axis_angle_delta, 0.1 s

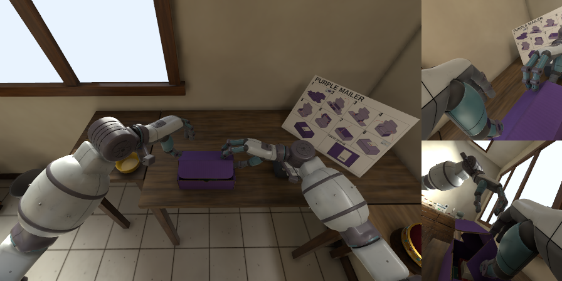R 548 -77 141, 7 76 -64, 18 63 76, 50, tips 21 23 154, 30 93 155, 6 93 155. L 551 95 232, 20 -29 -94, -80 50 -33, 50, tips 21 -23 153, 30 -93 155, 6 -93 154. Base. Head 0 49. Camera 131 1 727, 66 0 -75, 0 -100 0

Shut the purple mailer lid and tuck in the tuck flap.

right position: 0.1 0.0 -0.1; rotation: 0.80 -0.53 0.28 0.1; gripper: 4.8; thumb: -0.1 0.1 0.0; index: 0.1 -0.2 0.0
left position: -0.4 -2.6 0.1; rotation: 0.52 0.46 0.72 16.3; gripper: 5.0; thumb: 0.0 0.0 0.0; index: 0.0 0.0 0.0
base: 0.0 0.0 0.0
